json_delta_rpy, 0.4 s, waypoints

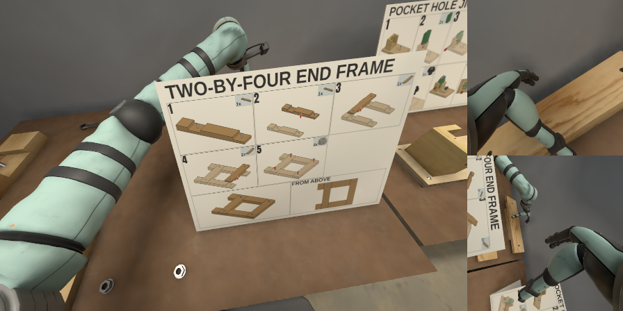R 543 -267 360, 34 -2 -94, 54 82 18, 81, tips 13 -10 103, 18 89 104, 3 90 105. L 770 82 81, 10 -30 -95, -95 -31 -1, 81, tips 13 27 93, 18 -106 93, 4 -107 95. Base. Camera 219 15 375, 58 16 -80, 19 -98 -5

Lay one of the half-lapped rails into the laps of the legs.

{"right": {"position": {"x": -0.1, "y": 0.5, "z": 0.1}, "rotation": {"roll": -0.1, "pitch": 0.0, "yaw": 0.0}, "thumb": {"thumb_x": -0.1, "thumb_y": 0.1, "thumb_z": 0.0}, "index": {"index_x": 0.1, "index_y": -0.2, "index_z": 0.1}, "middle": {"middle_x": -0.1, "middle_y": -0.1, "middle_z": 0.1}}, "left": {"position": {"x": 0.6, "y": -0.2, "z": -54.0}, "rotation": {"roll": -0.6, "pitch": 0.1, "yaw": -0.1}, "thumb": {"thumb_x": -0.1, "thumb_y": 0.2, "thumb_z": -0.1}, "middle": {"middle_x": 0.0, "middle_y": 0.3, "middle_z": -0.1}}, "base": {"forward": 0.1, "left": -0.2, "turn_left": 0.0}}
